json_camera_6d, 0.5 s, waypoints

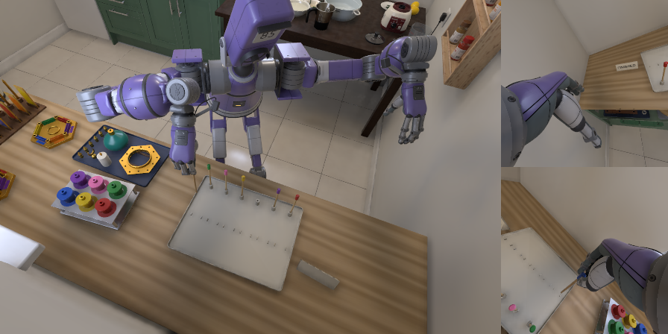R -173 3 779, -5 56 83, -7 82 -56, 4, tips 15 36 124, 23 57 126, 6 52 126, -10 40 63. L 454 -128 832, -5 56 83, -15 -82 55, 96, tips 15 12 123, 21 -106 124, 4 -106 125, -13 -107 122. Base. Camera 944, 5 -56 -83
{"right": {"position": [-0.173, 0.003, 0.779], "rotation": [0.996, 0.087, 0.000, -0.071, 0.824, -0.562], "gripper": 0.004, "thumb": [0.015, 0.036, 0.124], "index": [0.023, 0.057, 0.126], "middle": [0.006, 0.052, 0.126], "ring": [-0.010, 0.040, 0.063]}, "left": {"position": [0.454, -0.128, 0.832], "rotation": [-0.987, 0.097, -0.131, -0.154, -0.821, 0.549], "gripper": 0.096, "thumb": [0.015, 0.012, 0.123], "index": [0.021, -0.106, 0.124], "middle": [0.004, -0.106, 0.125], "ring": [-0.013, -0.107, 0.122]}, "base": [0.000, 0.000, 0.000]}

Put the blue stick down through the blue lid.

{"right": {"position": [-0.375, 0.009, 0.764], "rotation": [0.862, 0.442, -0.247, -0.504, 0.697, -0.510], "gripper": 0.000, "thumb": [0.015, 0.040, 0.123], "index": [0.023, 0.055, 0.125], "middle": [0.006, 0.051, 0.125], "ring": [-0.010, 0.040, 0.063]}, "left": {"position": [0.454, -0.128, 0.831], "rotation": [-0.987, 0.098, -0.131, -0.154, -0.821, 0.550], "gripper": 0.096, "thumb": [0.015, 0.012, 0.123], "index": [0.021, -0.106, 0.124], "middle": [0.004, -0.106, 0.125], "ring": [-0.013, -0.107, 0.122]}, "base": [0.000, 0.000, 0.000]}
